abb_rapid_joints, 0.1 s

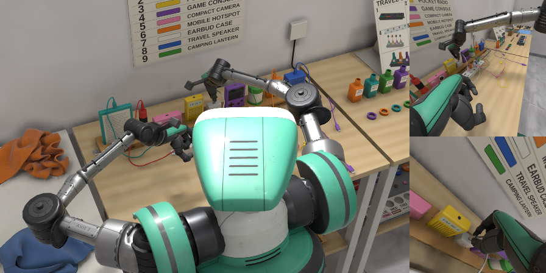R joints 108 25 -112 54 72 -53 40, 749 -239 96, 2 -22 -98, 100 -6 4, 0, tips 15 38 125, 17 55 126, 6 45 63, -10 43 56, -22 42 51. L joints 88 46 -75 114 95 -51 35, 440 -33 171, -36 -43 -83, -77 64 0, 11, tips 17 -28 107, 18 -65 108, 7 -43 74, -10 -40 66, -22 -39 60. Torso joints 199. Base. Camera -658 431 1324, 67 -31 -67, -41 -91 1
T_ROB_R: MoveAbsJ [108.2,25.4,-112.4,54.3,72.2,-53.0,40.4], vmax, fine, tool0;
T_ROB_R: g_MoveTo 0.0;
T_ROB_R: Set_thumb [15.4,37.6,124.6];
T_ROB_R: Set_index [17.4,54.9,126.1];
T_ROB_R: Set_middle [6.2,45.0,62.7];
T_ROB_R: Set_ring [-9.9,43.1,55.9];
T_ROB_R: Set_little [-21.9,41.8,50.7];
T_ROB_L: MoveAbsJ [88.0,46.3,-74.6,114.1,94.9,-51.3,35.1], vmax, fine, tool0;
T_ROB_L: g_MoveTo 10.6;
T_ROB_L: Set_thumb [17.4,-28.5,106.8];
T_ROB_L: Set_index [17.6,-65.1,107.9];
T_ROB_L: Set_middle [6.7,-43.1,73.8];
T_ROB_L: Set_ring [-10.2,-40.0,65.7];
T_ROB_L: Set_little [-21.7,-38.8,59.6];
Set_torso [199.0];
Set_base [0.0,0.0,0.0];

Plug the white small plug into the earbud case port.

T_ROB_R: MoveAbsJ [107.7,25.2,-112.5,54.1,71.8,-52.8,41.0], vmax, fine, tool0;
T_ROB_R: Set_thumb [17.8,52.1,119.5];
T_ROB_R: Set_index [19.1,39.9,120.2];
T_ROB_R: Set_middle [6.2,45.1,63.2];
T_ROB_R: Set_ring [-10.1,42.5,55.7];
T_ROB_R: Set_little [-21.4,41.4,51.0];
T_ROB_L: MoveAbsJ [88.0,46.2,-74.6,113.9,94.9,-51.3,35.0], vmax, fine, tool0;
T_ROB_L: g_MoveTo 10.8;
T_ROB_L: Set_thumb [17.4,-28.6,106.8];
T_ROB_L: Set_index [17.8,-64.6,107.1];
T_ROB_L: Set_middle [6.7,-43.3,73.5];
T_ROB_L: Set_ring [-10.2,-40.0,65.4];
T_ROB_L: Set_little [-21.5,-38.8,59.6];
Set_base [0.0,0.2,0.0];
